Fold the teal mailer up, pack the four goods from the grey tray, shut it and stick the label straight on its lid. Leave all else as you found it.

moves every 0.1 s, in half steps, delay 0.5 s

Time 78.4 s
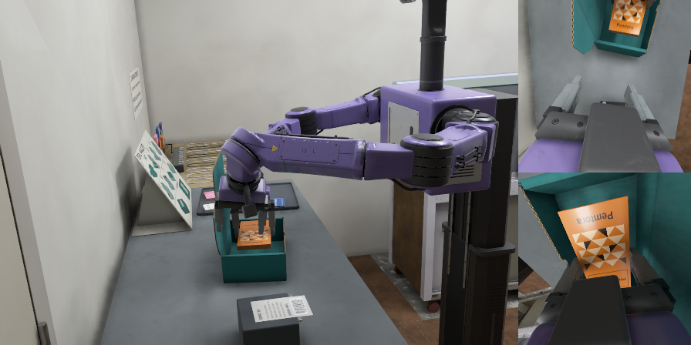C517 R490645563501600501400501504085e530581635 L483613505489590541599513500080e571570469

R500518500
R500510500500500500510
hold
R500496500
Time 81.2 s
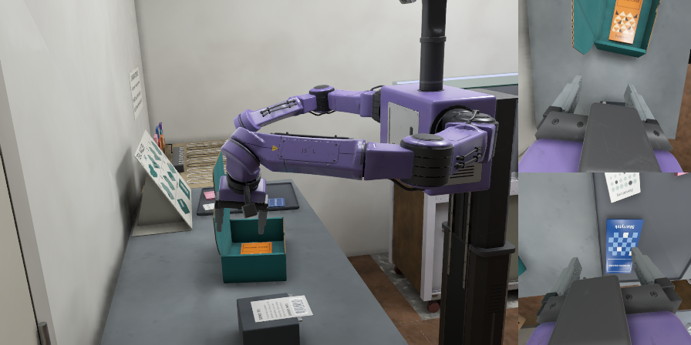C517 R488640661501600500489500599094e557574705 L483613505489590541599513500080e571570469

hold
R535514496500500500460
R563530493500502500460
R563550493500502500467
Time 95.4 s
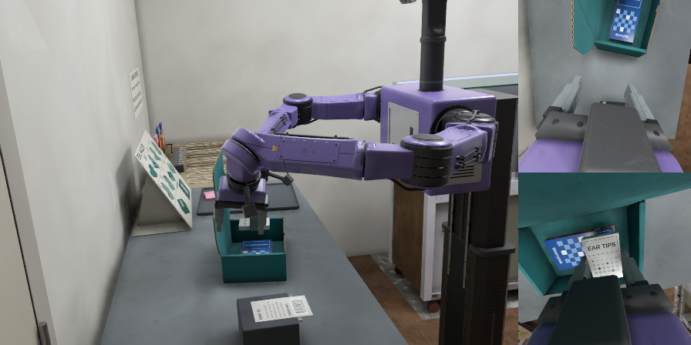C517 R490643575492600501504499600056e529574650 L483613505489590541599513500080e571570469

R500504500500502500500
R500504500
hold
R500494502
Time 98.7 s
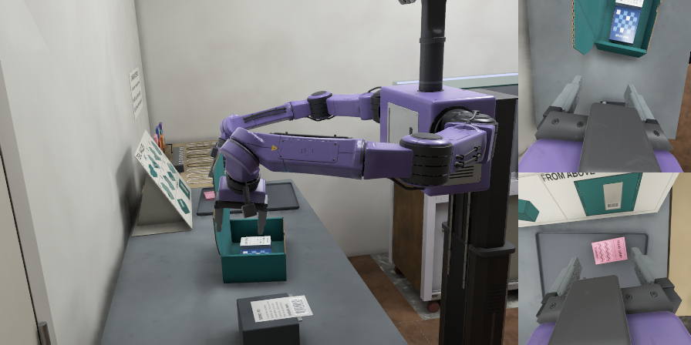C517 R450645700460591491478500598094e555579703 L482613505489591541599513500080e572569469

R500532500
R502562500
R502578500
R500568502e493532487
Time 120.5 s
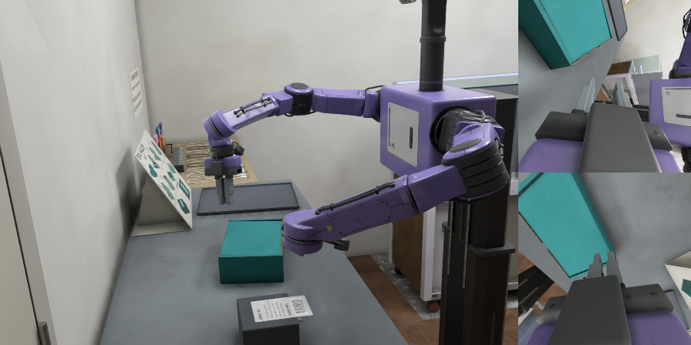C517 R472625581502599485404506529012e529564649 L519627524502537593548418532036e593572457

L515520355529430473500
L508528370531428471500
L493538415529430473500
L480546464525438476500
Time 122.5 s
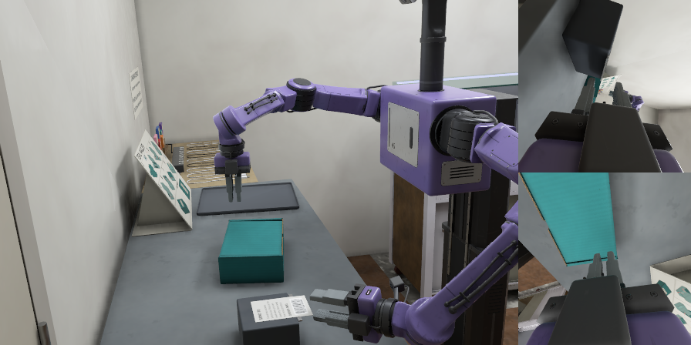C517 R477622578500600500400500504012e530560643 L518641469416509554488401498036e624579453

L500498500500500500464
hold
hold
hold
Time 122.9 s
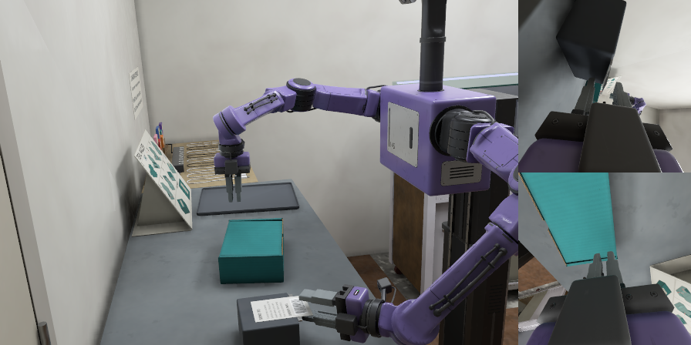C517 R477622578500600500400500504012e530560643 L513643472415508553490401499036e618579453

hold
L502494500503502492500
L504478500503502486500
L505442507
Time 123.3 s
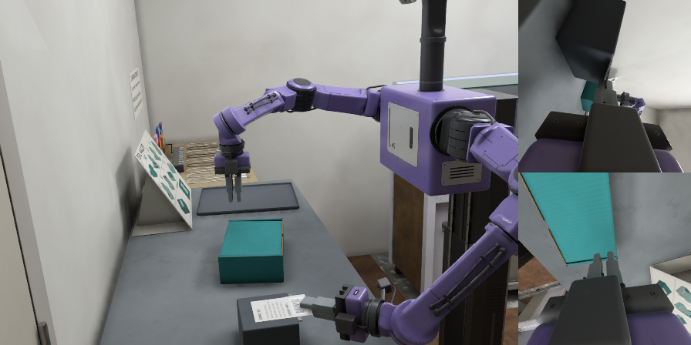C517 R477622578500600500400500504012e530560643 L513642472415508553490401499000e618579453

L506410519500504498500e572500506
L503414553500508504500
L494444592500512504500
L483474621500516502500
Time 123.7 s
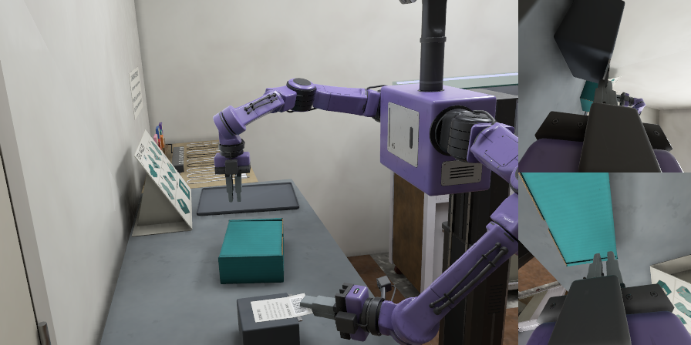C517 R477622578500600500400500504012e530560643 L513642472415509553488401498000e619579453

L480488635500518500500
L482492637500518500500
L486492637500518500500
L486494637500516500500
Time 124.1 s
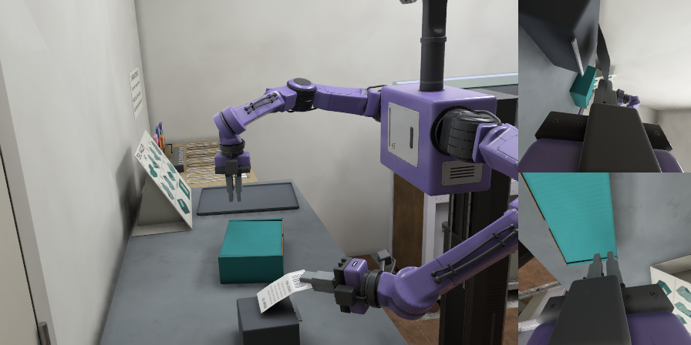C517 R477622578500600500400500504012e530560643 L514629477417511555486401498000e630579454

L484498637500514500500
L482502637
L482506637
L484508637
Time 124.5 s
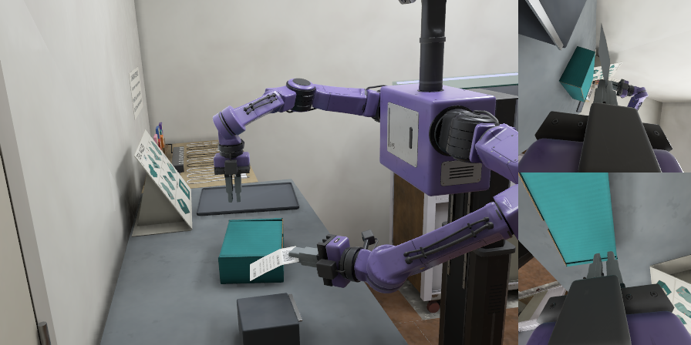C517 R477622578500600500400500504012e530560643 L510626500423510563486401500000e625579453

L484510637
L484510637
L484510635
L485508621e413536541
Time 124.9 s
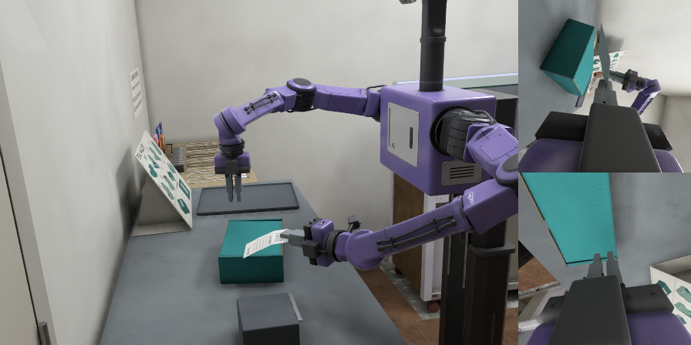C517 R477622578500600500400500504012e530560643 L507626524428510569487401501000e612577453

L485508601
L491506565
L495502532500500500500
hold
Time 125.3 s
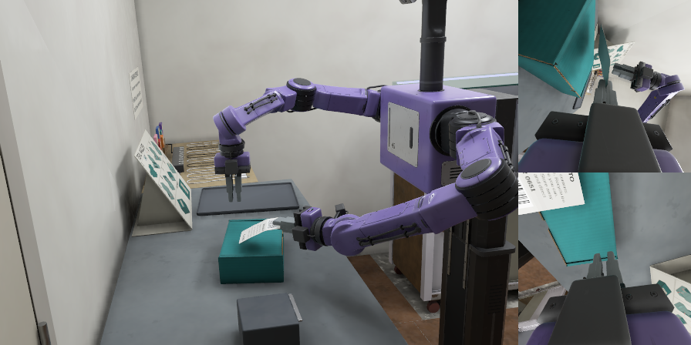C517 R477622578500600500400500504012e530560643 L503627548428510569487401501000e596581456

hold
hold
R506528477 L500526500500498500500
R515558453500502500500 L500550502
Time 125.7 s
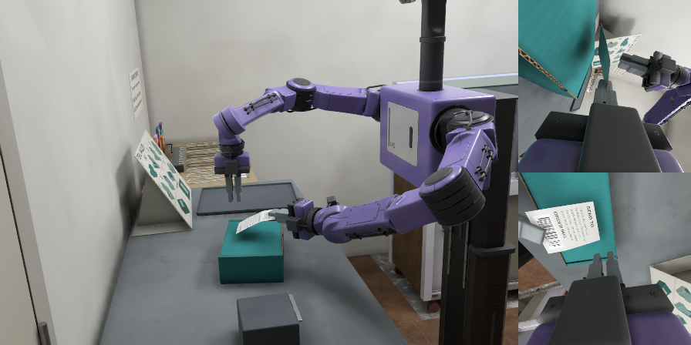C517 R477622578500600500400500504012e530560643 L501629564428510569486401501000e582585463

R521582434502504500500e500546442 L500560500500498500500
R519584432502504500500 L500550498
R513572451 L500532498
R508556477
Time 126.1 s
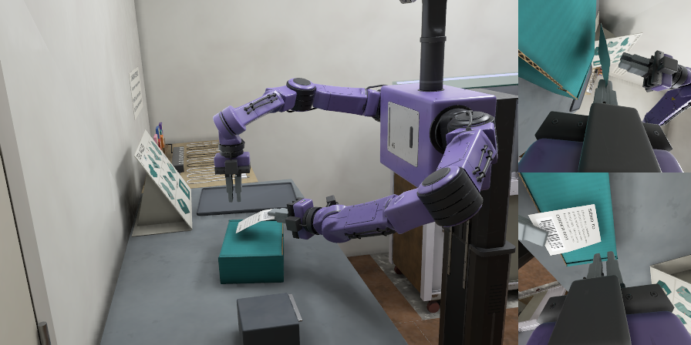C517 R477622578500600500400500504012e530560643 L501629565428510569486401501000e581586464

R505540494
R500530502
hold
R500508500 L500500500500500500510
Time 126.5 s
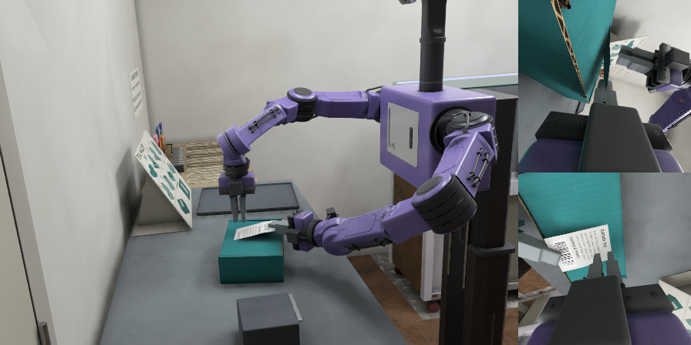C517 R480636567500600501400500506012e530566635 L501638564428510568486401500000e580590465

L500500500500500500509
L502500498
L514498497
R500504500 L530496497
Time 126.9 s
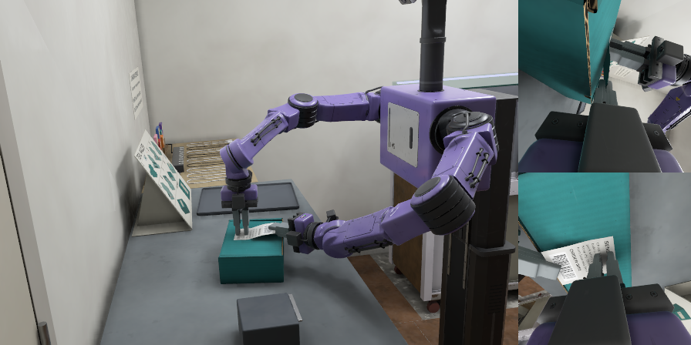C517 R481643566500600500400500506012e530571631 L501639565428510568486401501000e579591466

R502494498 L551490497
R508484499 L559482494500500502500
R535482496e497480524 L548470481501500512500
R561488496e494480536 L532458465502500522500
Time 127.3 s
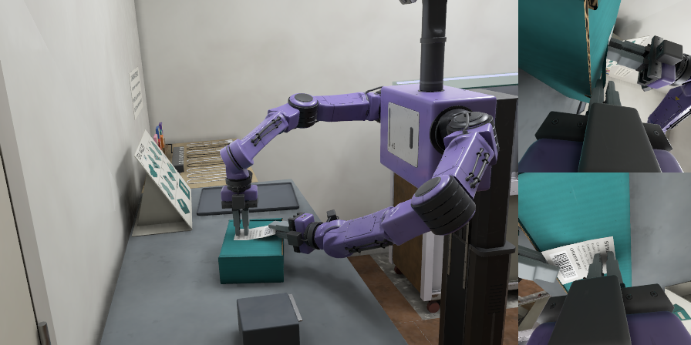C517 R481643566500600500400500506012e530571632 L502639565428510568486401501009e579591466

R557506498e495492530 L524456446503500528500
R532522499e498504516 L521460432503500526500
R510522499e498508498 L522468424502500522500
R502512498 L520474428502500518500
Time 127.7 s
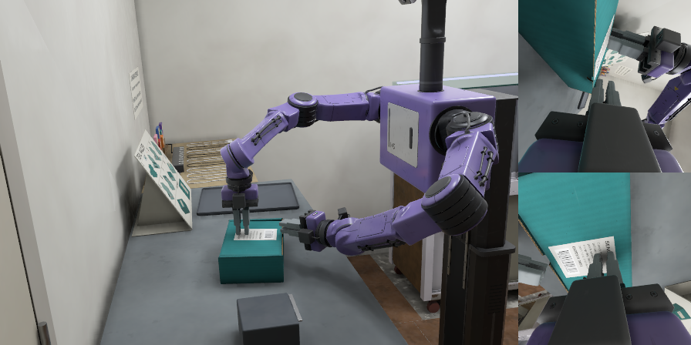C517 R482641566500600500400500506012e530570632 L510637564427510568487401501009e584590463

R504494498 L518482442501500514500
R512482499 L513488457501502508531
R538480498 L506494477
R563488497 L503496490
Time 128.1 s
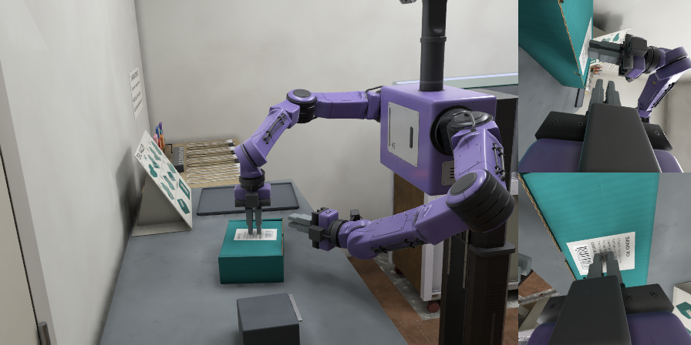C517 R490643565500600500400500506012e530568637 L514629554427498568502400500009e593587458

R557510498 L502498498
R532524499
R508524501e498516502
R500510500
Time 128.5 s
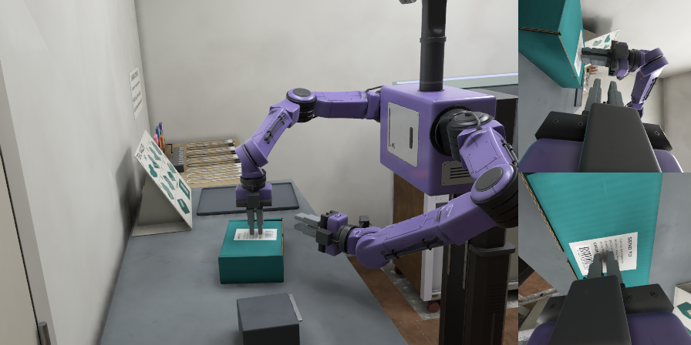C517 R491641565500600500400500506012e530567637 L517626544427492568510400499032e603584455

R500472500
R499438506500500500528
R502418536e505454547
R506420573e508450579
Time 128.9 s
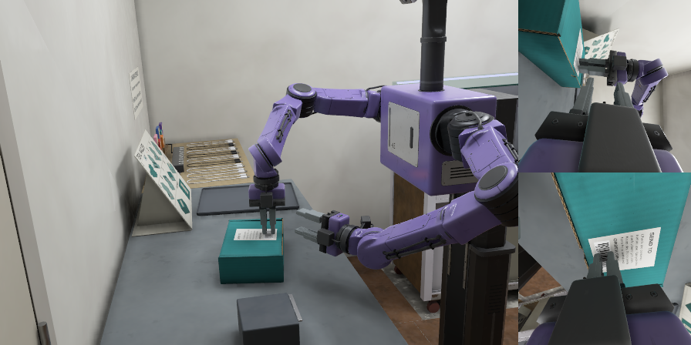C517 R499643565500600500400499506012e530564639 L518626544427492568510401499040e604583455

R510428600e511456602
R511434608500500498500e519458605
R510444598e522468593
R508454577e522476575
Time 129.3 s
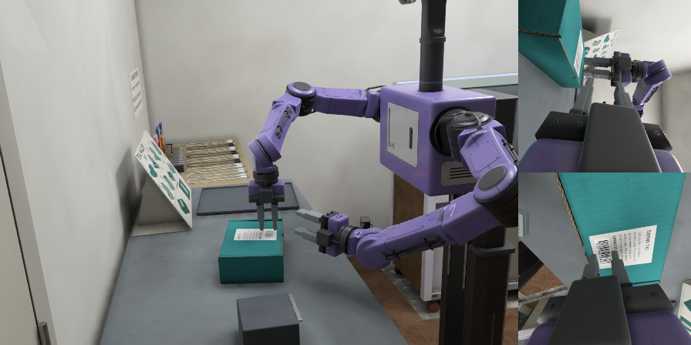C517 R499637565500600500400500506039e530563640 L518626544427492568510400499040e604583455

R505470547
R502486522
hold
hold
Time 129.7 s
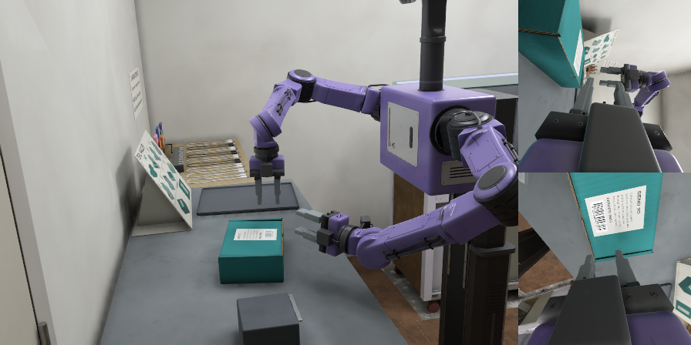C517 R501625582499600500400499506040e532555656 L518626544427492568510400499040e604583455

hold
R509476525 L516476463
R517452546 L530454427
R520442556 L537442411
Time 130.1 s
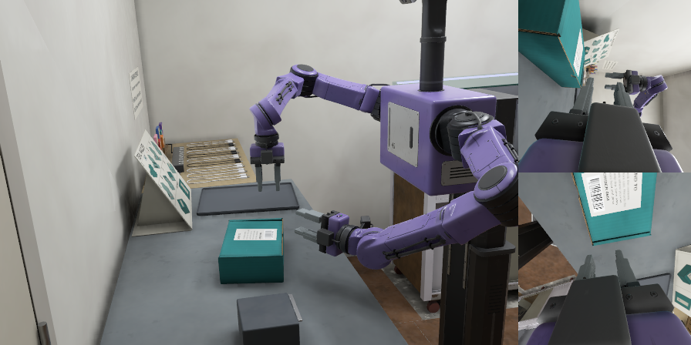C517 R501620589500600500400500506040e534551665 L518626544427492568510401499040e604583455

R521448548 L536448425500500502500
R513468532 L521468452
R503486514 L506486477
hold
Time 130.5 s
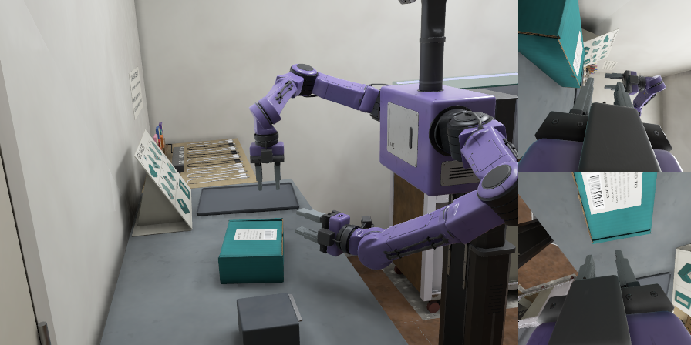C517 R502618591500600500400500506040e535551666 L519624540427492568510400499040e606583454

hold
hold
hold
hold
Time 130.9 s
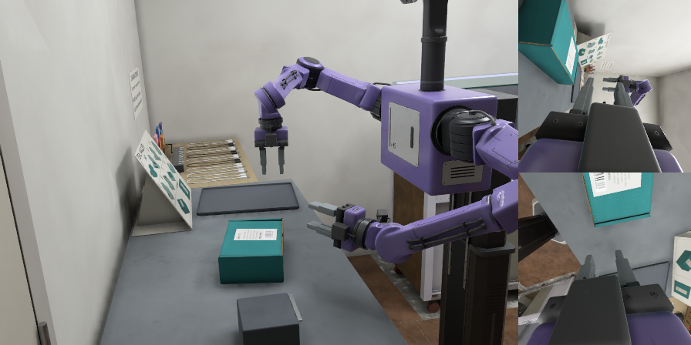C517 R505610599500600500400500506040e540546675 L525616529427492568510401500040e625578453

hold
L500498502
L502498502
hold
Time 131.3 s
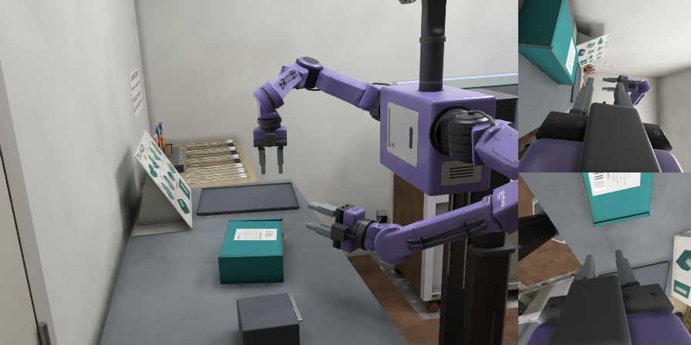C517 R505610599500600500400500506040e540546675 L524616528427492568511401499040e626578453

hold
hold
hold
hold
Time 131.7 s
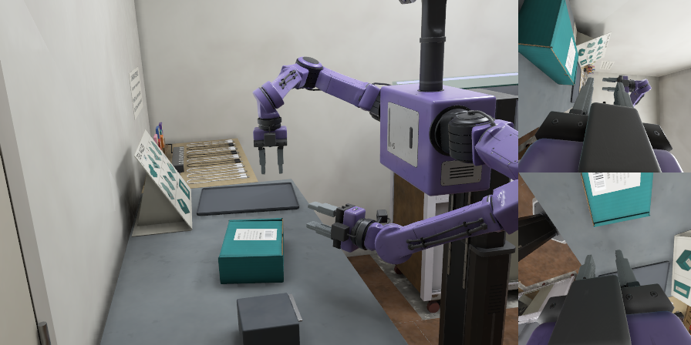C517 R504610599500600500400500506040e540546675 L524616528427492568510401499040e626578453

hold
hold
hold
hold
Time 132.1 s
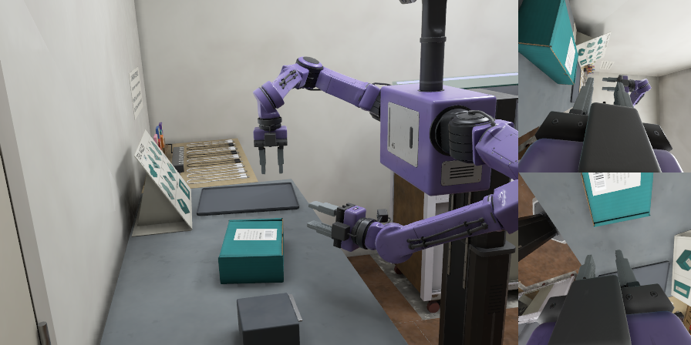C517 R505610599500600500400500506040e540546675 L524616528427492568511401499040e626578453

hold
hold
hold
hold
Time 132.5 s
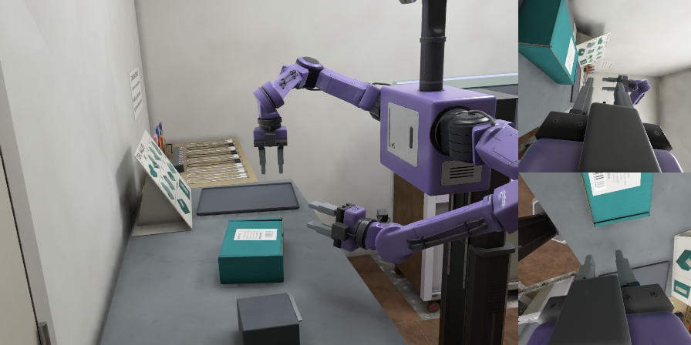C517 R505610599500600500400500506040e540546675 L524616528427492568511401499040e626578453

done
